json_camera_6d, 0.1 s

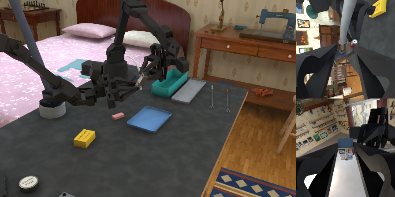R -47 -43 988, 97 -19 14, -23 -60 76, 24. L -18 -81 1005, -59 56 -58, 11 77 63, 26. Camera 1373, 4 -90 -43
{"right": {"position": [-0.047, -0.043, 0.988], "rotation": [0.061, 0.774, 0.630, -0.231, -0.603, 0.764], "gripper": 0.024}, "left": {"position": [-0.018, -0.081, 1.005], "rotation": [-0.800, -0.313, 0.512, 0.106, 0.766, 0.634], "gripper": 0.026}}

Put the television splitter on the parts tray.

{"right": {"position": [-0.047, -0.043, 0.988], "rotation": [0.062, 0.774, 0.630, -0.233, -0.603, 0.763], "gripper": 0.014}, "left": {"position": [-0.017, -0.080, 1.006], "rotation": [-0.775, -0.526, 0.349, -0.295, 0.790, 0.537], "gripper": 0.026}}
